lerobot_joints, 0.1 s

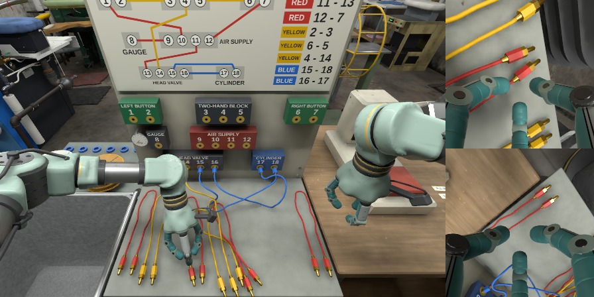R joints 80 57 -73 127 136 -135 9, 405 -291 1098, 5 -13 -99, -34 93 -14, 27, tips 0 -21 147, 19 11 147, -19 11 147. L joints 78 29 -104 97 132 -88 107, 372 95 932, -45 -15 -88, -83 -29 48, 26, tips 0 21 147, 18 -11 147, -18 -10 147. Torso joints 487. Base. Head 0 40. Camera 111 -1 1532, 76 0 -65, 0 -100 0
{"right_j1.pos": 80.3, "right_j2.pos": 56.5, "right_j3.pos": -72.6, "right_j4.pos": 126.9, "right_j5.pos": 135.9, "right_j6.pos": -135.2, "right_j7.pos": 8.7, "right_grip.pos": 19, "right_thumb_x.pos": 0.0, "right_thumb_y.pos": -21.5, "right_thumb_z.pos": 146.5, "right_index_x.pos": 18.6, "right_index_y.pos": 11.0, "right_index_z.pos": 146.6, "right_middle_x.pos": -18.9, "right_middle_y.pos": 10.9, "right_middle_z.pos": 146.8, "left_j1.pos": 78.1, "left_j2.pos": 29.2, "left_j3.pos": -104.4, "left_j4.pos": 97.4, "left_j5.pos": 131.7, "left_j6.pos": -87.8, "left_j7.pos": 107.3, "left_grip.pos": 18, "left_thumb_x.pos": 0.0, "left_thumb_y.pos": 21.1, "left_thumb_z.pos": 146.7, "left_index_x.pos": 18.3, "left_index_y.pos": -10.7, "left_index_z.pos": 147.0, "left_middle_x.pos": -18.1, "left_middle_y.pos": -10.5, "left_middle_z.pos": 146.7, "t1.pos": 486.9, "forward.pos": 0.0, "left.pos": 0.0, "turn_left.pos": 0.0, "pan.pos": 0.1, "tilt.pos": 40.3}

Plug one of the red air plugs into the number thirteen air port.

{"right_j1.pos": 80.4, "right_j2.pos": 56.5, "right_j3.pos": -72.6, "right_j4.pos": 126.9, "right_j5.pos": 136.0, "right_j6.pos": -135.3, "right_j7.pos": 8.7, "right_grip.pos": 19, "right_thumb_x.pos": 0.0, "right_thumb_y.pos": -21.4, "right_thumb_z.pos": 146.3, "right_index_x.pos": 19.1, "right_index_y.pos": 11.0, "right_index_z.pos": 146.3, "right_middle_x.pos": -19.1, "right_middle_y.pos": 11.3, "right_middle_z.pos": 146.7, "left_j1.pos": 74.5, "left_j2.pos": 28.4, "left_j3.pos": -104.0, "left_j4.pos": 94.3, "left_j5.pos": 136.2, "left_j6.pos": -88.6, "left_j7.pos": 103.2, "left_grip.pos": 12, "left_thumb_x.pos": 0.0, "left_thumb_y.pos": 18.1, "left_thumb_z.pos": 145.7, "left_index_x.pos": 15.3, "left_index_y.pos": -8.7, "left_index_z.pos": 146.0, "left_middle_x.pos": -15.1, "left_middle_y.pos": -8.5, "left_middle_z.pos": 145.7, "t1.pos": 486.9, "forward.pos": 0.1, "left.pos": 0.0, "turn_left.pos": 0.0, "pan.pos": 0.1, "tilt.pos": 40.3}
